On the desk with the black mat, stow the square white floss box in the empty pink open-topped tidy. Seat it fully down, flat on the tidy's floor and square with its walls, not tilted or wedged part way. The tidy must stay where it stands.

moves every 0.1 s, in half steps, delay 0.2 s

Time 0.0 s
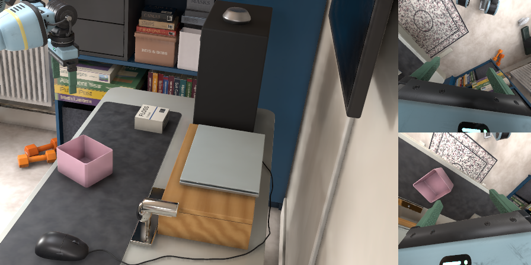C530 R415676599500600500443500582110e354640554 L365678699499600501442499581110e315651750

hold
R508502505500498500500
R521506516502494499500
R539514530502490499500
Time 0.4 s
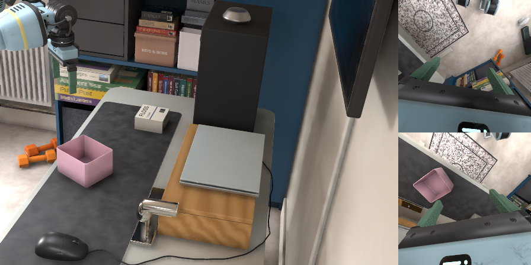C530 R415676599500600500443500582110e354640554 L365678699499600501442499581110e315651750

R559520544503484497500
R571524555505478496500
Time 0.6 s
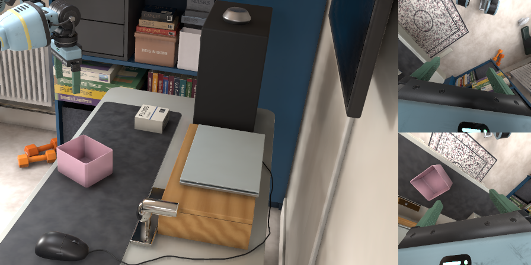C530 R418677601500600500440500580110e357640555 L365678699499600501442499581110e315651750

R575526558506476498500
R575528558508474497500
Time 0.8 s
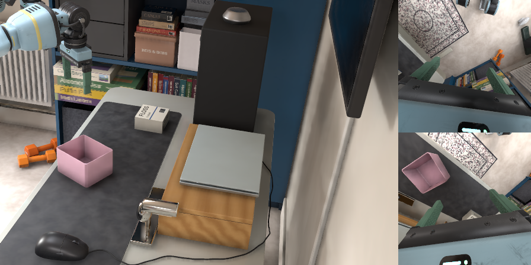C530 R425679607501600501435500576110e362639559 L365678699499600501442499581110e315651750

R575528558507472495500e566520542
R575530558506470493500
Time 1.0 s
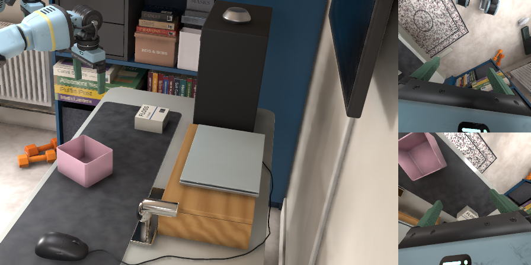C530 R435683615502600504426498567110e373640566 L365678699499600501442499581110e315651750

R573534558507470495500
R572534557507472495500
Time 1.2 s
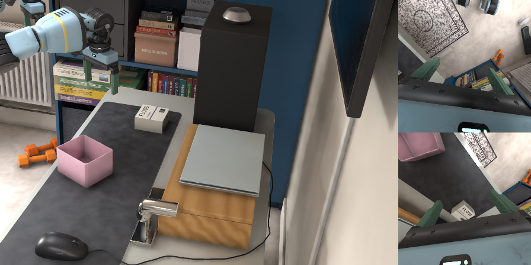C530 R443687621503600506419498558110e381643572 L365678699499600501442499581110e315651750

R572536557509472495500e558530553
R572540557509472495500e558538553
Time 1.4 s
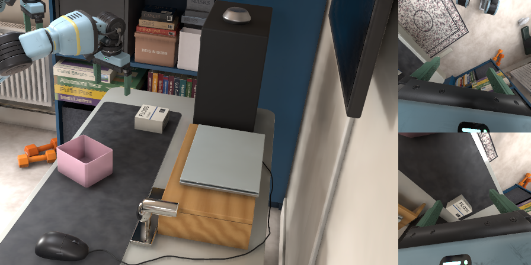C530 R451690627503600509413498549110e387645578 L365678699499600501442499581110e315651750

R569544555507472495500e554540559
R567546554505474496500e553548564
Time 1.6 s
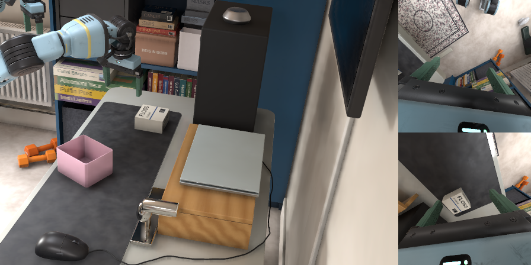C530 R459695633503599512408498539110e394649584 L365678699499600501442499581110e315650750

R566550552507476495500e549552565
R562552547505482496500e543556565
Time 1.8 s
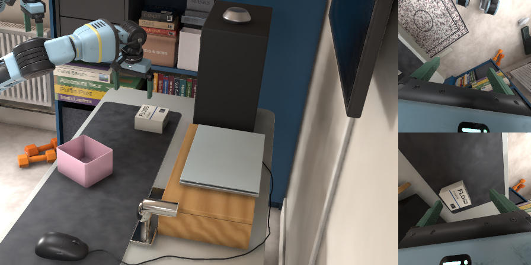C530 R465698638503599514405498532110e396651588 L365678699499600501442499581110e315650750

R554552542503488497500
R542542533503494497500
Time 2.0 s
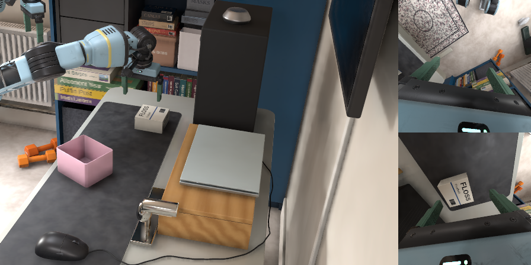C530 R473706644503599516403499523110e404660599 L365678699499600501442499581110e315651750

R527528522501498497500
R512514510
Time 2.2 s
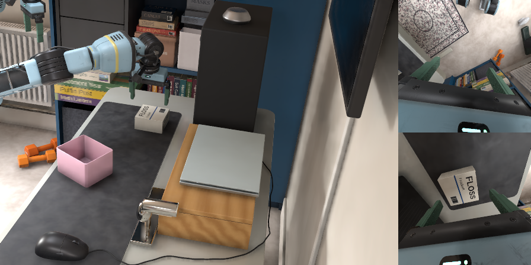C530 R478711648503598517402499520110e407665606 L365678699499600501442499581110e315651750

R503506503
hold
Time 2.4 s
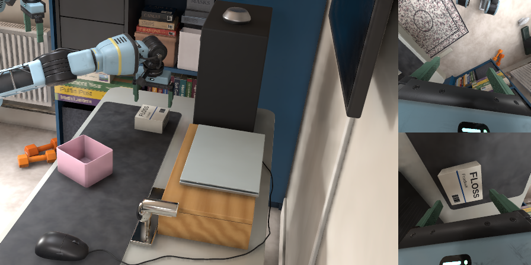C530 R480713649503599517402500520110e408667608 L365678699499600501442499581110e315651750

hold
hold
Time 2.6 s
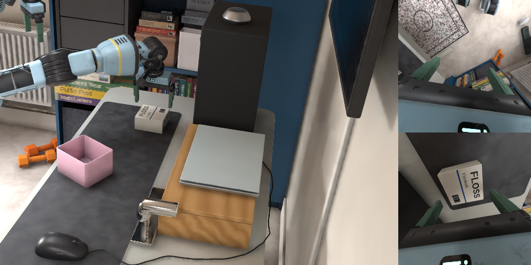C530 R480713649503599517402500520110e408667608 L365678699499600501442499581110e315651750

R501506497
R500516496
R500526494
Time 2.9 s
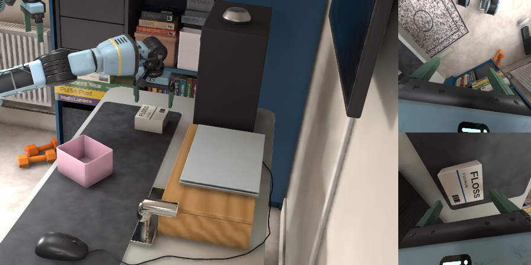C530 R480713649503599517402500520110e408667608 L365678699499600501442499581110e315651750

R498530494500502500500
R499528496
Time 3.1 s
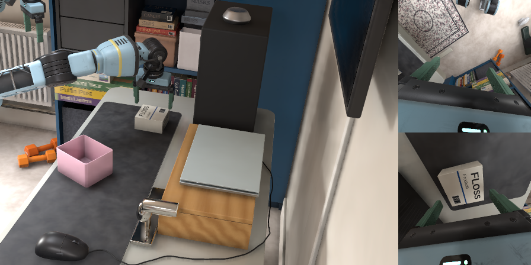C530 R480714649503598517402500520110e408667607 L365678699499600501442499581110e315651750

R499524498
R499520498
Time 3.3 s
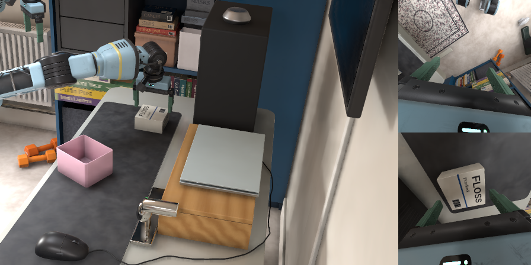C530 R480718648504599517402500520110e408668605 L365678699499600501442499581110e315651750

R500512500
hold
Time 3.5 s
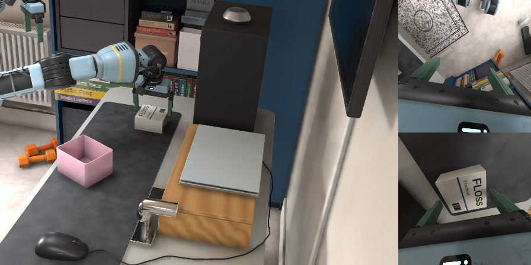C530 R479720648504598517402500520110e409669604 L365678699499600501442499581110e315651750

hold
R500500500500500500483
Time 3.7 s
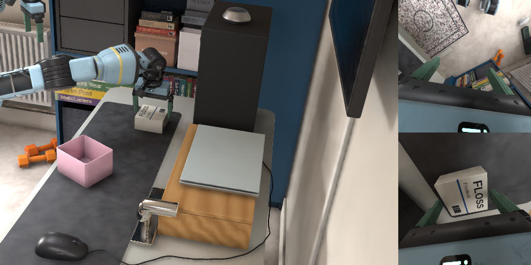C530 R479722648504599517402500521110e409669604 L365678699499600501442499581110e315651750

hold
hold
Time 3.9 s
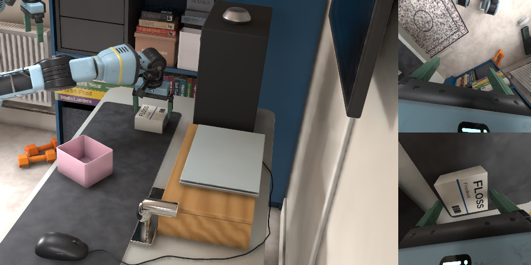C530 R479722648504599517402500520110e409669604 L365678699499600501442499581110e315651750

hold
hold
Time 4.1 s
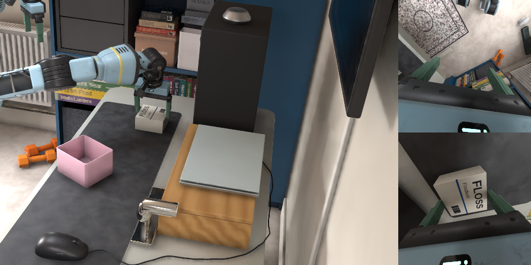C530 R479722648504598517402500521098e409669604 L365678699499600501442499581110e315651750

R500502500500500500495
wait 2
R500502500500500500510
R500502500500500500507
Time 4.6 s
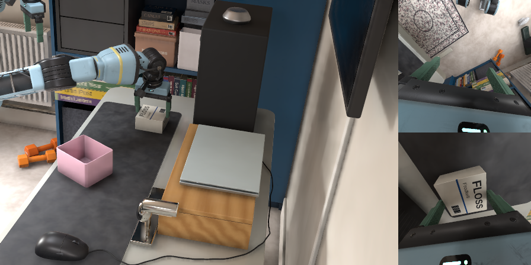C530 R479722648504598517402500521098e409669604 L365678699499600501442499581110e315651750

hold
hold
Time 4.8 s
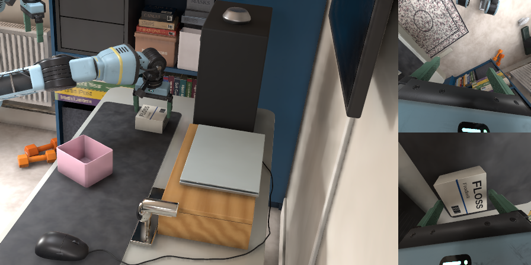C530 R479722648504599517402500520108e409669604 L365678699499600501442499581110e315651750

R500500500
R500504500
hold
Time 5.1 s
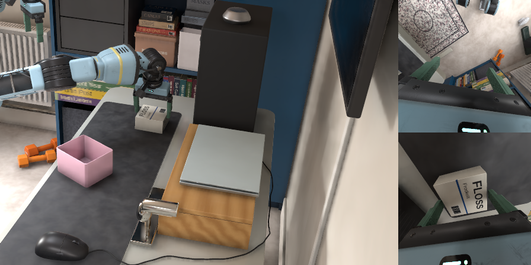C530 R479722648504598517402500521105e409669604 L365678699499600501442499581110e315651750

R500502500
R500500500500500500488
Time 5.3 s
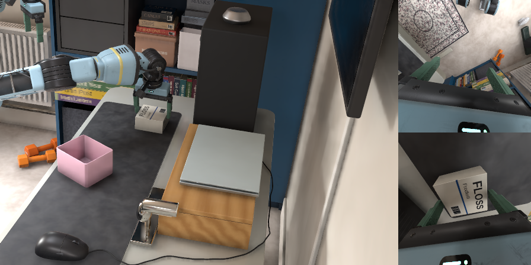C530 R479723648504598517402500521105e409669604 L365678699499600501442499581110e315651750

hold
hold
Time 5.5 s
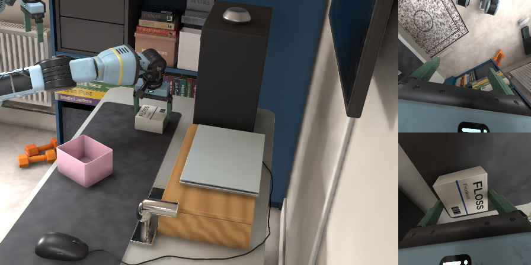C530 R479723648504598517402500521099e409669604 L365678699499600501442499581110e315651750

hold
hold
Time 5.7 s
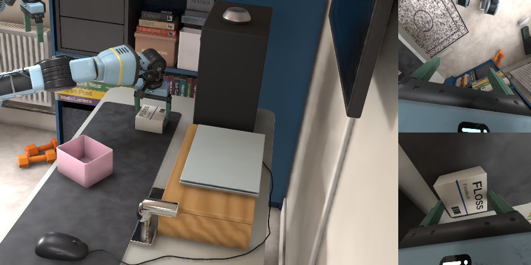C530 R479723648504598517402500521098e409669604 L365678699499600501442499581110e315651750

hold
R500488500
R499472496
R490446484500502500500
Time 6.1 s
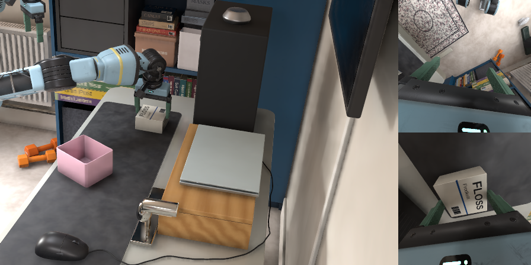C530 R479723648503599517402500521098e409669604 L365678699499600501442499581110e315651750

R483428470500504500500
R474426452500508500500
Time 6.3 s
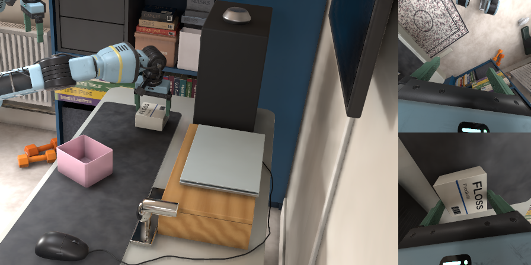C530 R479717646504599517402500521098e408667603 L365678699499600501442499581110e315651750

R466434438500512500500
R459444430500514500500
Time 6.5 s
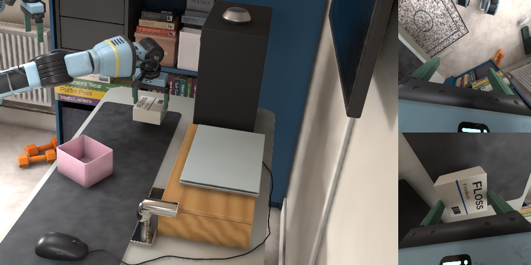C530 R476708642504598517403500524098e405663597 L365678699499600501442499581110e315651750

R456452422500514500500
R455462419500514500500
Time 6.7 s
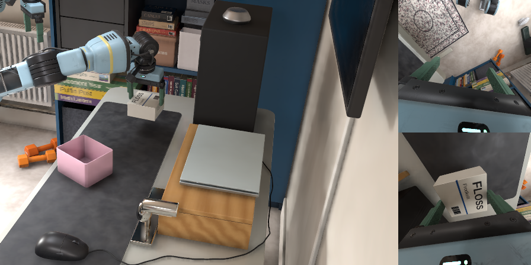C530 R473703636505598517404501528098e403661593 L365678699499600501442499581110e315651750

R454470417499516503500
R452474415499518503500
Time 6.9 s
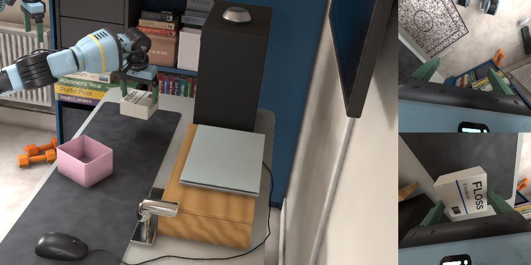C530 R468698627507598517406501533098e399658583 L365678699499600501442499581110e315651750

R452478415498516501500
R451484414498516501500
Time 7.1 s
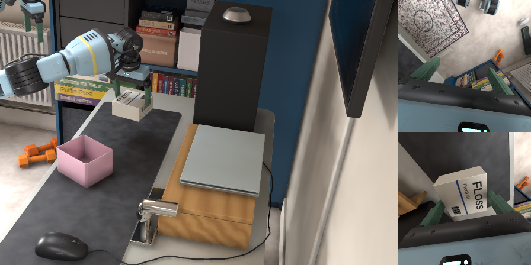C530 R463695618507598516408500539098e395659574 L365678699499600501442499581110e315651750

R452486411500516500500
R452490411501516502500
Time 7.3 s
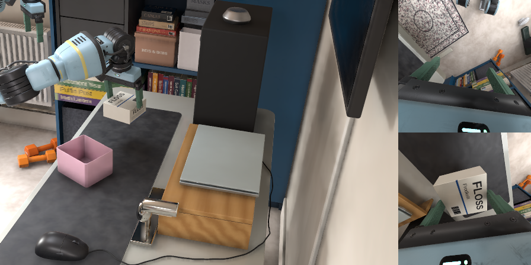C530 R457693609509598515411501545098e391661564 L365678699499600501442499581110e315651750

R454496415499514503500
R465498438498510501500
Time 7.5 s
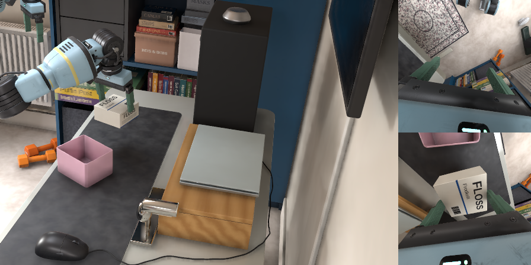C530 R451692597510598516414500552098e385669552 L365678699499600501442499581110e315651750

R479500461498506501500
R485502471498504501500
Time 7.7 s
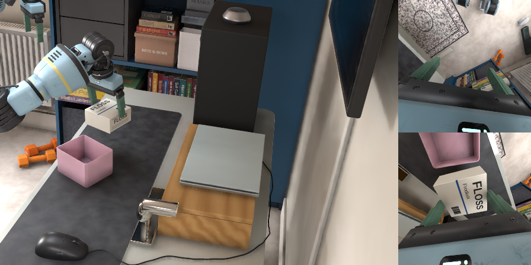C530 R446692590511598515417500555098e383676548 L365678699499600501442499581110e315651750

R486502473498504501500
R485500471500504500500e494520489
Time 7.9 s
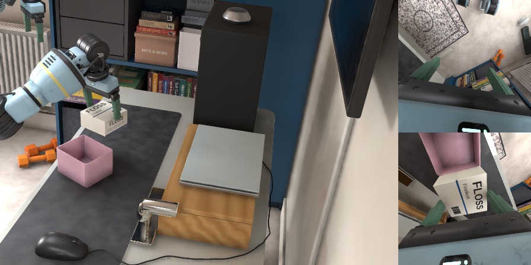C530 R445692586511598514417501556098e382679547 L365678699499600501442499581110e315651750

R486500473501504502500e484508487
R484500474500504500500e479502484
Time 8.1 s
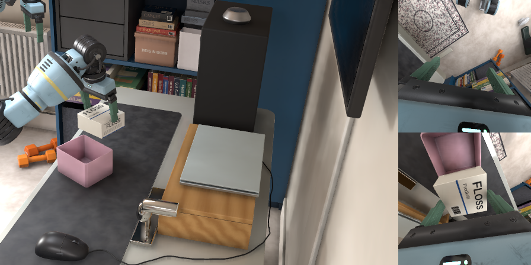C530 R443692583511598514418501558098e382682545 L365678699499600501442499581110e315651750

R483504472e479504482
R483506472500502500500e479502484
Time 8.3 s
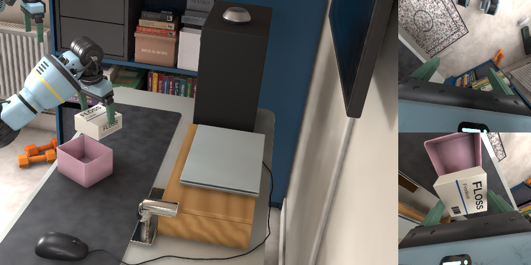C530 R442692581510598514419500559098e381682545 L365678699499600501442499581110e315651750

R484506474e477500485
R484506474498502501500e472496483
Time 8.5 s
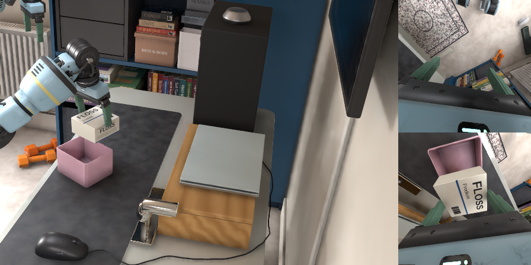C530 R440693577511598514420500560098e377683542 L365678699499600501442499581110e315651750

R486508473498502501500e468486482
R487514477e464482483
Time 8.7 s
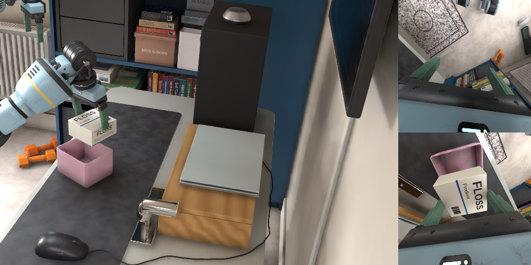C530 R439693575511598514420500560098e376683541 L365678699499600501442499581110e315651750

R491516486e470486488
R496508495
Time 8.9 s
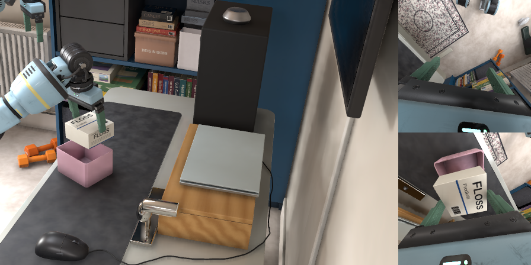C530 R437695572511598514420501560098e372682539 L365678699499600501442499581110e315650750

R499500498
hold
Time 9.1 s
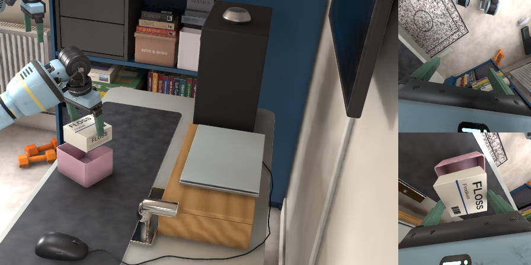C530 R436696571511598513420501560098e368680537 L365678699499600501442499581110e315651750

hold
R499500498
R497500497e488490496
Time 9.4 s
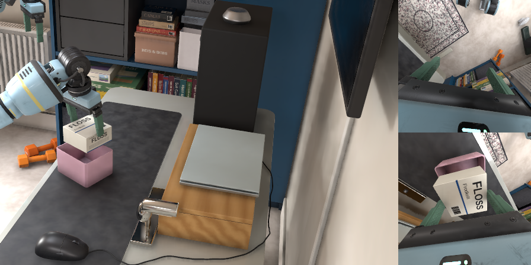C530 R436696571511598513420501560098e368680537 L365678699499600501442499581110e315651750

R493502494502502499500e481482494
R493504494e481484494
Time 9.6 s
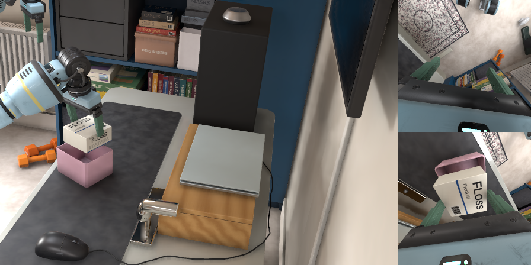C530 R436696571511598513420501560098e368679537 L365678699499600501442499581110e315651750

R493504494e486488497
R494504496e484484497
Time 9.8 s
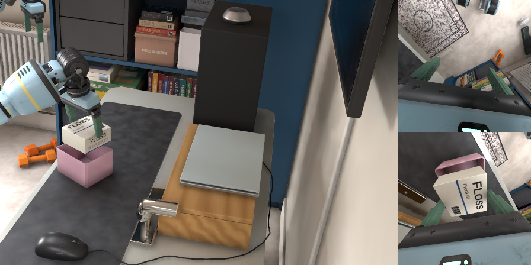C530 R435697570511598514421500561098e365677536 L365678699499600501442499581110e315651750

R494504496e482482498
R494506496500502500500e487484499
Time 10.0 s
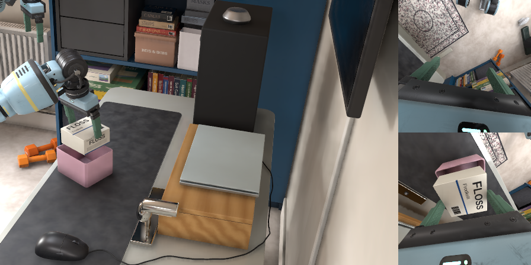C530 R435697569511598514421500561098e363676536 L365678699499600501442499581110e315651750

R497508497e487488499
R499508498
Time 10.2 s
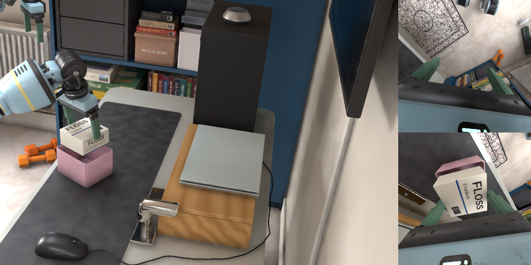C530 R434698569511598514421500561098e362675536 L365678699499600501442499581110e315651750

R499508498
R499508498
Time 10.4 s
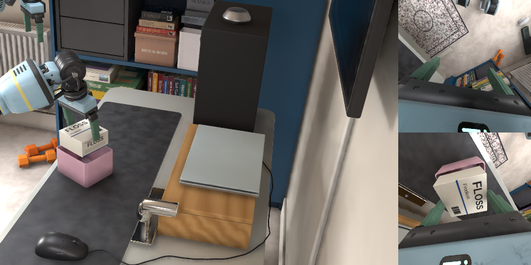C530 R434699569511598514421500562098e361673535 L365678699499600501442499581110e315651750

R500510500
R500510500
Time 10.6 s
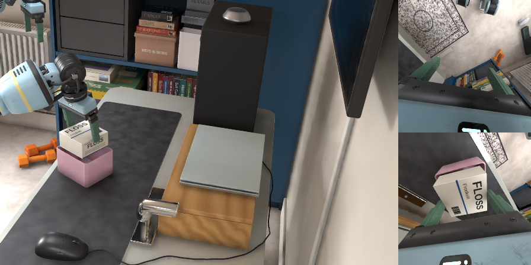C530 R434700568511598514421500562098e360673535 L365678699499600501442499581110e315651750

R500510500
R500510500
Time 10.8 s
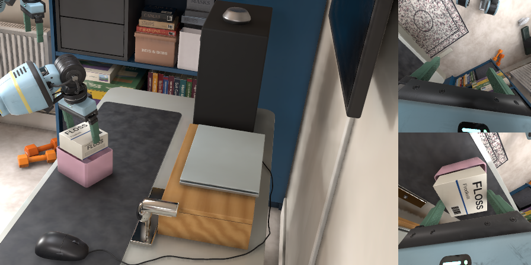C530 R434701569511598514421500562098e360673535 L365678699499600501442499581110e315651750

R500510500
R500510500
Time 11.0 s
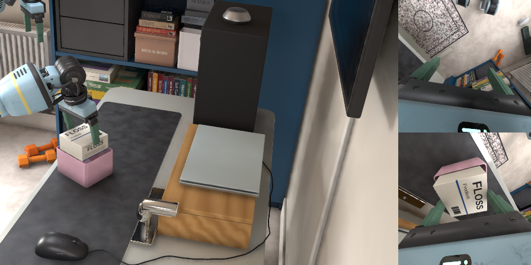C530 R434702569511598514421500562098e359674535 L365678699499600501442499581110e315651750

R500510500
R500510500
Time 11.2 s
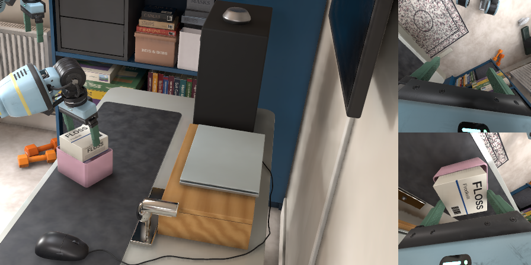C530 R434703569511598514421500562098e359674535 L365678699499600501442499581110e315651750

R500510500
R500510500
